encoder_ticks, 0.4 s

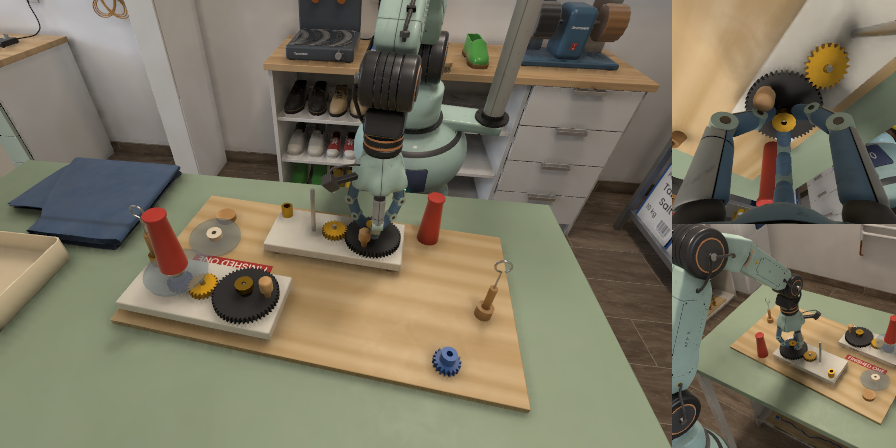R joints -1 16 111 -1 42 166, 427 3 895, 1 -1 -100, -96 -26 -1, 22, tips 0 -19 146, 16 9 147, -17 9 147. Torso joints 212. Base. Camera 924 84 1318, -73 -22 -65, -30 95 1
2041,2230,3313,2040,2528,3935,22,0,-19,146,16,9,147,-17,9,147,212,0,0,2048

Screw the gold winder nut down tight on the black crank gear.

2042,2229,3314,2045,2526,3634,31,0,-24,146,19,11,147,-20,11,147,212,0,0,2048
